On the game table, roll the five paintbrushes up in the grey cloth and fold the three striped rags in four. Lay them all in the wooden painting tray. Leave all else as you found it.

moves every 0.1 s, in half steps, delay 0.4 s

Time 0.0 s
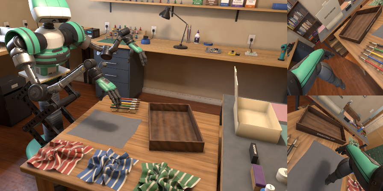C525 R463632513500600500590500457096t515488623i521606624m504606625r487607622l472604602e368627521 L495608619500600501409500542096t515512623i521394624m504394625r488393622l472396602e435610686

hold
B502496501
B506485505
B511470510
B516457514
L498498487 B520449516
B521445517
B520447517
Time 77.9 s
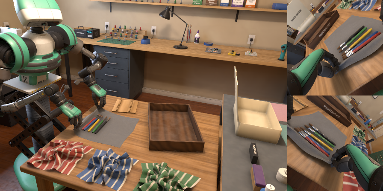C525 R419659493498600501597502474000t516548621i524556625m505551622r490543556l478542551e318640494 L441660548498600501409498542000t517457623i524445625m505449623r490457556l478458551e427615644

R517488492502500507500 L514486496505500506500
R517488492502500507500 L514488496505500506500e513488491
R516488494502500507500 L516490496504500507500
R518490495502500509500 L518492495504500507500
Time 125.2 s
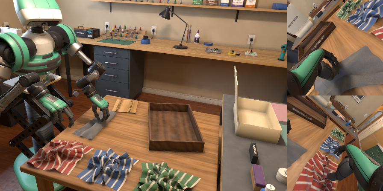C525 R419629452508600497594491468073t515503624i524591626m506591625r490540566l478539559e324632473 L450659511499600501406499534008t516463621i523440624m506440623r490457556l478459552e429619605

R501502502t500497500i500503500m500503500 L501498502t500507501i500494500m500493500r500500502l500500502
R507506510 L504494509t500513501i500489501m500489501r500500501l500500501
R513512518501500502500 L507490519t500519501i500484501m500484501
R517516526501502502500 L509486526t500519500i500483500m500483500
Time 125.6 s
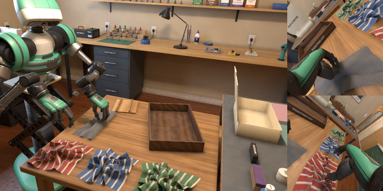C525 R419629452508600497594491468073t515503624i524591626m506591625r490540566l478539559e324632473 L450659511499600501406499534012t515466624i523439625m506439625r490460565l479461558e429619605

R522522531501502502500 L510486530t500516500i500485500m500485500
R523524536 L511486532
R523526536501500502500 L513488535
R523526536501500502500 L514490537
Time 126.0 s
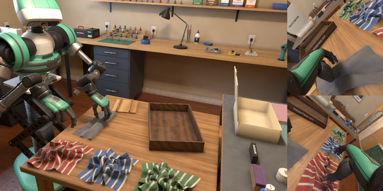C525 R421631455507600497594493468079t515500624i524593626m506594625r490540566l478539559e325633474 L451657514500600501406499534039t515480625i523426626m506426625r490460566l479461560e429619607

R525526536501502502500 L512494537
R523526536501502504500 L512496537
R523526536 L511498532
R523528536501500502500 L508500523
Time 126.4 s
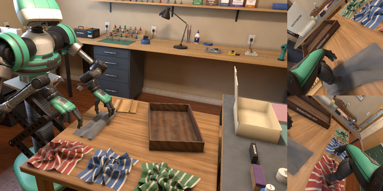C525 R425637462505600498594494467079t515500624i524594626m506594625r490540566l478539559e328634475 L454655521500600500406500534064t515493625i523414626m506414625r490460566l479461560e431619613

R523528536501500502500 L506500516
R522528533501500502500 L506500516e505492518
R522528533501500502500 L510502524
R522530533501500502500 L512504531
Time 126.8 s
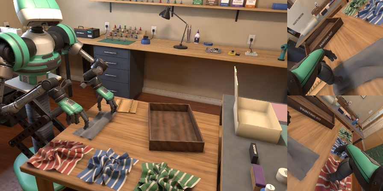C525 R430642468503600498594497466079t515500624i524594626m506594625r490540566l478539559e331635477 L456654527500600500406499534064t515493625i523414626m506414625r490460566l479461560e431618621

R520530533501500502500 L511508532
R517530528 L511510528
R512528522 L508512523
R507526519 L506514516
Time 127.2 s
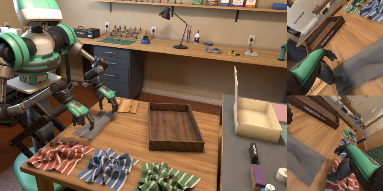C525 R435649477500600500594500466079t515500624i524594626m506594625r490540566l478539559e335637480 L458655532500600501406499534064t515493625i523414626m506414625r490460566l479461560e431617625

R504524514 L505514510
R504520509 L504512507
R505512506 L503508505
R501506502
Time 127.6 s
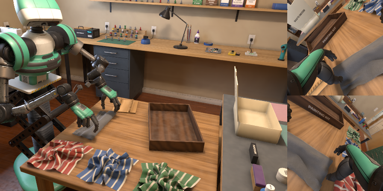C525 R438655482499600500594500466079t515500624i524594626m506594625r490540566l478539559e337639483 L460657538500600501406499534064t515493625i523414626m506414625r490460566l479461560e430617631

hold
hold
hold
R499508502 L500508500
